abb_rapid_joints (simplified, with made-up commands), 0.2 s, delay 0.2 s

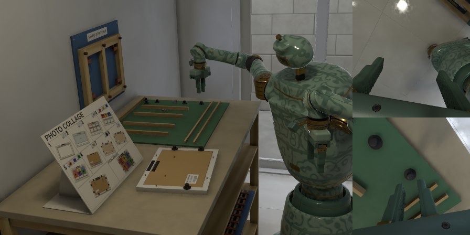R joints 100 121 -68 94 -134 133 -1, 227 -673 85, -1 0 -100, -96 -27 1, 21. L joints 153 79 -108 124 -119 137 -29, 401 362 131, 1 0 -100, -42 -91 0, 86. Torso joints 161. Base. Camera 1357 1347 791, -41 -84 -35, -89 45 -6
T_ROB_R: MoveAbsJ [99.7,121.4,-68.0,93.5,-133.9,132.7,-0.7], v10, fine, tool0;
T_ROB_R: g_MoveTo 21.2;
T_ROB_L: MoveAbsJ [153.3,79.3,-107.6,124.2,-119.5,136.8,-29.4], v10, fine, tool0;
T_ROB_L: g_MoveTo 86.0;
Set_torso [161.3];
Set_base [0.0,0.0,0.0];

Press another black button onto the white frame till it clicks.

T_ROB_R: MoveAbsJ [103.1,121.9,-72.9,95.4,-133.2,129.3,2.2], v100, fine, tool0;
Set_base [0.0,-0.1,0.0];
